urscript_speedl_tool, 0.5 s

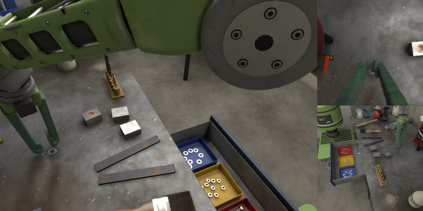R -310 468 378, -15 97 19, 78 0 62, 18. Camera 1413, 1 66 75, 100 -1 0

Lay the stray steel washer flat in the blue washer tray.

speedl(in_tool([-0.014, -0.001, 0.054, 0.00, 0.00, 0.00]), a=5)
rq_move(222)
